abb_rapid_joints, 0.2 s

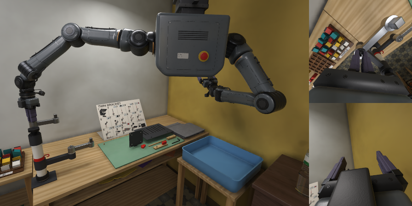R joints -44 20 -10 138 19 20 3, 376 -237 1286, 92 8 39, 6 -100 6, 94. L joints -26 101 -84 59 25 39 -94, 11 843 1061, -1 0 -100, -38 -93 1, 12. Torso joints 717. Base. Camera -833 189 1394, 96 -3 -26, -3 -100 2
T_ROB_R: MoveAbsJ [-43.5,19.8,-10.2,137.9,18.8,19.6,3.0], vmax, fine, tool0;
T_ROB_R: g_MoveTo 94.0;
T_ROB_L: MoveAbsJ [-25.7,101.2,-84.0,59.1,25.4,39.0,-94.3], vmax, fine, tool0;
T_ROB_L: g_MoveTo 11.7;
Set_torso [717.1];
Set_base [0.0,0.0,0.0];

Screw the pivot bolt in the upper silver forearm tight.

T_ROB_R: MoveAbsJ [-43.4,19.8,-10.2,137.8,18.8,19.6,3.0], vmax, fine, tool0;
T_ROB_L: MoveAbsJ [-32.7,101.0,-80.7,58.1,30.6,38.1,-117.2], vmax, fine, tool0;
T_ROB_L: g_MoveTo 0.4;
Set_base [0.1,-0.1,0.0];
